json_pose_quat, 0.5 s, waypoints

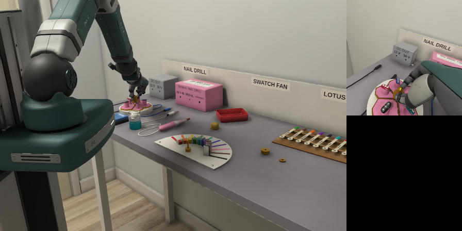R 68 655 867, -37 30 -88, 57 82 4, 5, tips 15 33 124, 15 61 125, 7 44 63. Base. Camera 458 -699 1273, -16 93 -34, 99 15 -5
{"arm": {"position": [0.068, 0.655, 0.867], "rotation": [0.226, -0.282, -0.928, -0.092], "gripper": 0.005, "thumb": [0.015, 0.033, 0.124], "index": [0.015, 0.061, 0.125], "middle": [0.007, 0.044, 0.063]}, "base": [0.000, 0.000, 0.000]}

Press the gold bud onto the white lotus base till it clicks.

{"arm": {"position": [0.067, 0.654, 0.854], "rotation": [0.223, -0.288, -0.927, -0.089], "gripper": 0.000, "thumb": [0.016, 0.045, 0.120], "index": [0.017, 0.049, 0.121], "middle": [0.007, 0.045, 0.063]}}
